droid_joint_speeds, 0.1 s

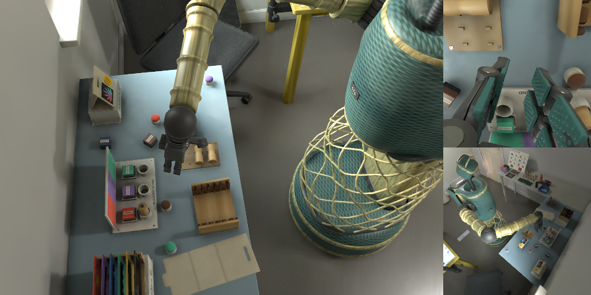R joints 108 12 70 88 99 75 -86, 796 114 96, 16 -5 -99, 36 93 1, 30. Torso joints 537. Camera 763 769 1240, -9 -51 -85, -98 18 -1

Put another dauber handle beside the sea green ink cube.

[-0.06, 0.14, 0.07, -0.02, 0.34, 0.07, 0.37, 0.73, 0.000]
